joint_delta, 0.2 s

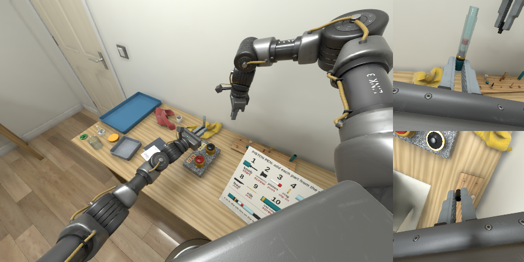R joints 110 40 -125 90 -68 15 -109, 562 -371 268, 0 0 -100, 92 -38 0, 10. L joints 39 -7 -60 55 -8 12 -152, 598 -237 194, 43 -90 0, -90 -43 0, 12. Torso joints 875. Base. Head -20 48. Camera 124 -28 750, 63 -23 -74, -34 -94 0

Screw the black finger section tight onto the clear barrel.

R522467505497489526436490 L500500500499500500500488 B500500500
